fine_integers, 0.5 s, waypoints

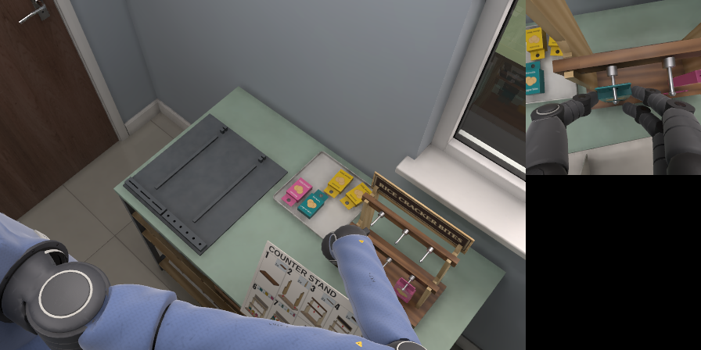R 673 -549 143, 42 -11 -90, -40 -92 -7, 45, tips 0 -35 176, 15 37 179, -15 27 176. Base. Camera 18 -694 1620, 43 31 -85, 52 -85 -4
67265,-54852,14292,29726,-6383,6886,4458,0,-3511,17640,1517,3726,17850,-1517,2667,17641,0,0,0

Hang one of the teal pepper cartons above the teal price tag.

67269,-54852,14282,29727,-6383,6885,5976,0,-4168,17643,1517,4339,17869,-1517,3882,17745,5,2,3
